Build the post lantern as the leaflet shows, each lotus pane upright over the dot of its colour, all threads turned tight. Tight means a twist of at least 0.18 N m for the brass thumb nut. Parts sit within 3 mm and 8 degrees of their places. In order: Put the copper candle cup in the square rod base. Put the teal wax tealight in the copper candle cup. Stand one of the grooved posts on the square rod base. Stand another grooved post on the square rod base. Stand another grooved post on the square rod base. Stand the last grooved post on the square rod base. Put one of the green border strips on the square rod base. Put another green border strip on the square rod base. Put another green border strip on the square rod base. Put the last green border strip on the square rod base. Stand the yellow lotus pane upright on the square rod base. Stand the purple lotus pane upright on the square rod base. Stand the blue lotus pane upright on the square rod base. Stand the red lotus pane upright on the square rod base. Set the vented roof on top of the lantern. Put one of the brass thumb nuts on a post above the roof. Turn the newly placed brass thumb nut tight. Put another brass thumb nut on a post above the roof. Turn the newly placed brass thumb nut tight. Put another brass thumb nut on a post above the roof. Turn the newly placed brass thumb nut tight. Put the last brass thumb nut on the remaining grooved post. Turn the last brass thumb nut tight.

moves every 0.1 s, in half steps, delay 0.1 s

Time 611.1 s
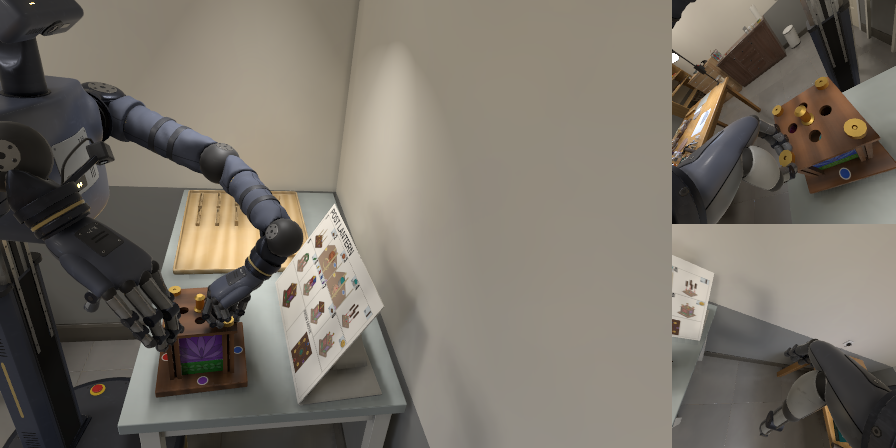C530 R447601353500600500596500473096t515488623i521606624m504606625r487607622l472604602e362588320 L461663421499600500593501537019t518470624i524437624m507435625r490459557l478459551e443608491

L499498502500400500500
L499498502498396501500i500499500m500499500e513498606
L496500501498404501500t499502500m500499500r500500503l500501502
L496498499498416501500i500499501r500501504l500502505
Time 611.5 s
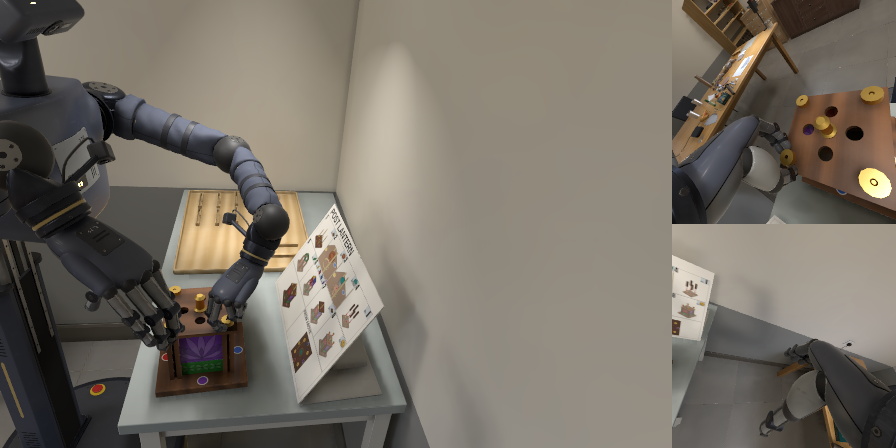C530 R447601354500600500596500473096t515488623i521606624m504606625r487607622l472604602e361588320 L462663421500600501549499587025t517473624i524433624m507432625r490459557l478459551e446609512

L498500499498422501500t498502501m500499501r500499505l500501504
L498500499499424502500i500499501r500500505e497502530
L498500499499424502500t499501500r500500504l500500502e489544519
L500500500500418500500i500499500r500501503e480576503
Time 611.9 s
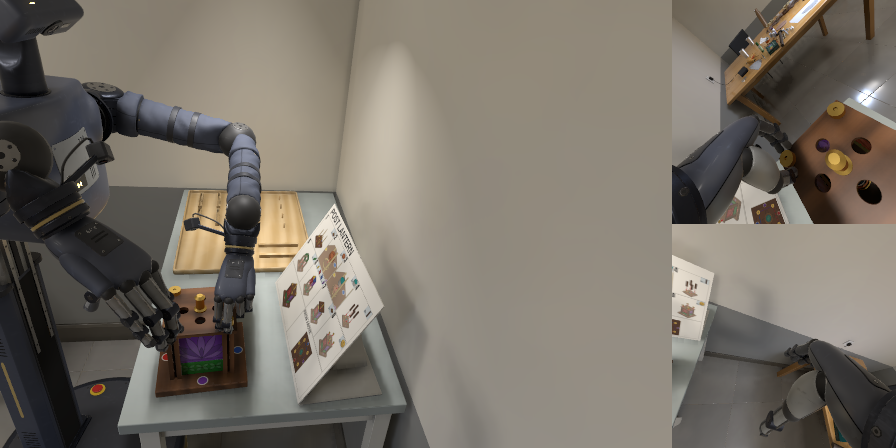C530 R447601353500600500596500473096t515488623i521606624m504606625r487607622l472604602e361588320 L461663421500600500498500600028t516475624i524432625m507431625r490459561l478460555e447606523

L502500501502408499500r500500502e480572485
L502500499500400500500r500500502l501500502
L499500498502396499500
L499500498502394499500t500496500i500504500m500505500l501501502
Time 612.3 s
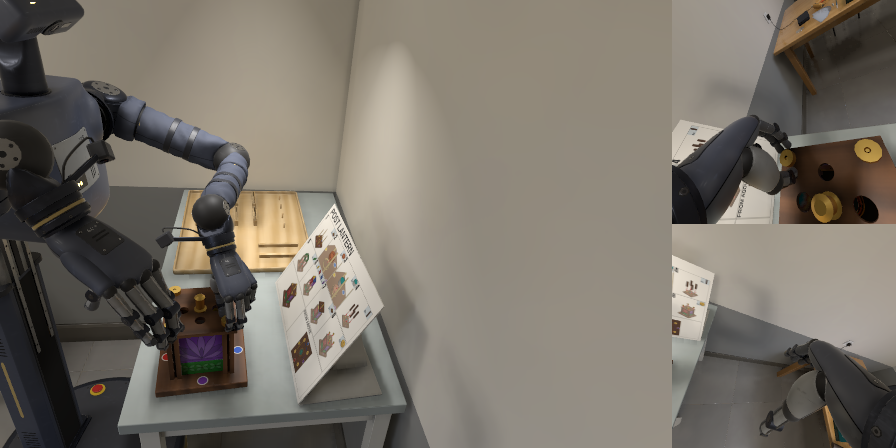C530 R447601354500600500596500473096t515488623i521606624m504606625r487607622l472604602e361588320 L461663421499600500439500579029t515475624i524431625m507431626r490460565l478460557e443619520

L499500498502392499500e493504411
L500502500502410499500t500496500i500504500m500506499e502476421
L501500502504446499500t500496500i500504500m500501499
L499500502504476501500t500496499i500501500m499503499r500500499
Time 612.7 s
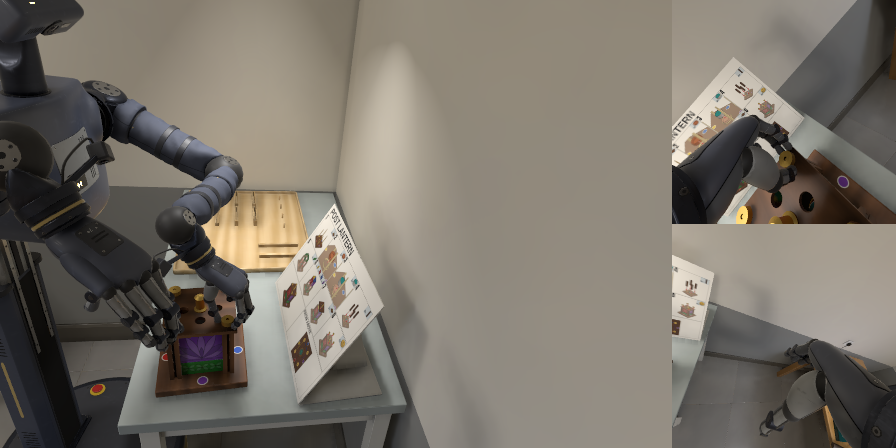C530 R447601353500600500596500473096t515488623i521606624m504606625r487607622l472604602e362588320 L461663420499600498401500514023t515472624i524434625m507434626r490460566l479461559e442621504

Lt501490497i499503499m499506498r500500497l500499498
L501500502t501490497i499504499l501500497
Lr500500497
Lt501490497i499506498m500506498r500500497l501500497
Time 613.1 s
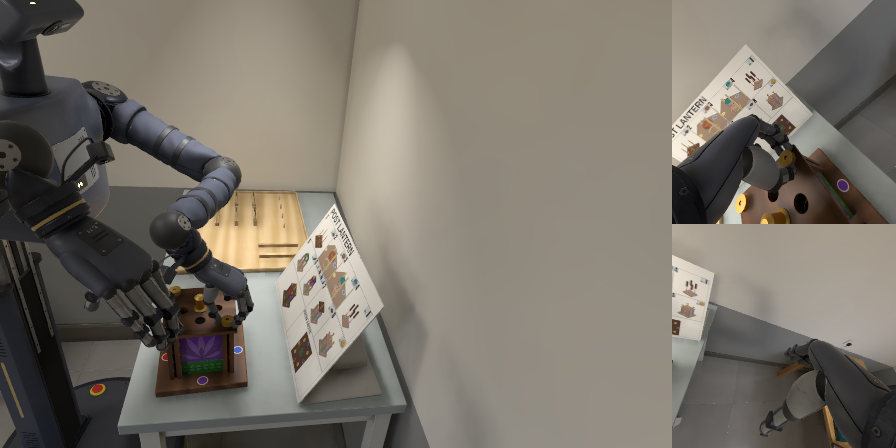C530 R447601353500600500596500473096t515488623i521606624m504606625r487607622l472604602e362588320 L461663421499600500400499497019t515470624i524436625m506437625r490460564l479461557e441620501

L501500502500520500500r500500497
L501500502500562500500r500500497l500500498e515482556
L501500502500594500500m500505499r500500497l500500498
L501500502498604501500t500488497l500500498e514474585
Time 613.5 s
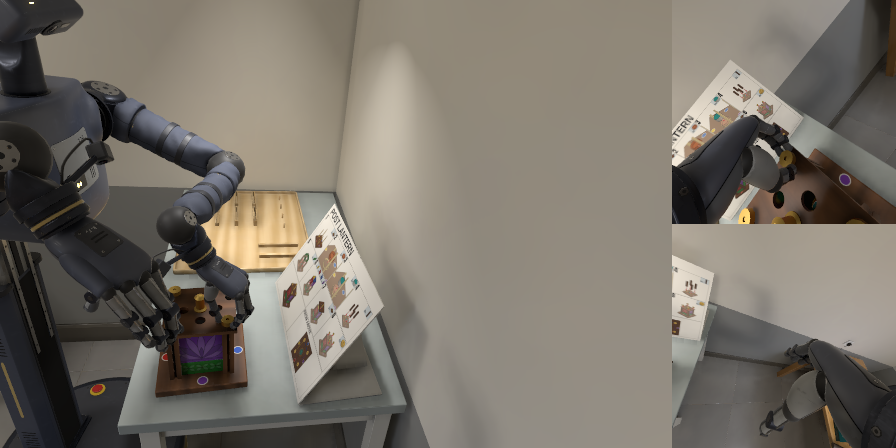C530 R447601353500600500596500473096t515488623i521606624m504606625r487607622l472604602e361588320 L461663421500600501404499527018t516470624i523437625m506438625r491460560l479461554e443618506

L500500500498602501500t499486497i499506499r500499498l500499498
L498500501498596501500t499485496m500506498r499499498e508468554
L498500501498590501500t499484495i499508498l500499499e510456537
L500500500498584501500t499485495m500507497r499499499l500499499
